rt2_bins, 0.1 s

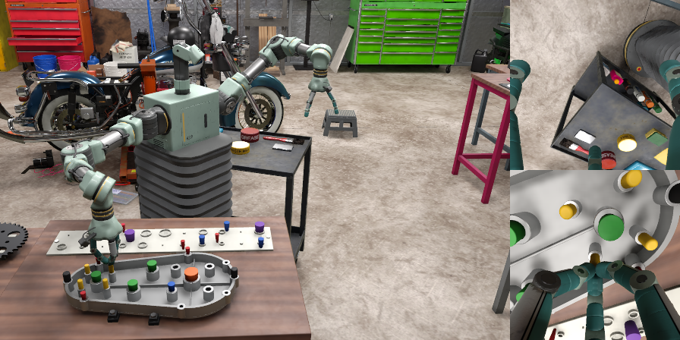R 429 -645 1088, 0 0 -100, -99 17 0, 1, tips 0 -8 147, 9 5 147, -7 4 148. L 414 435 1300, 0 0 -100, 0 -100 0, 142, tips 0 82 147, 71 -41 147, -71 -41 147. Base. Camera 1482 -1204 1909, -60 68 -42, 75 66 1

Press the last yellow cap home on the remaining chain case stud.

0 128 128 127 128 128 128 255 128 128 128 127 127 128 128 128 128 128 128 128 128 128 128 0 128 128 128 128 128 128 128 128 128 128 128 128
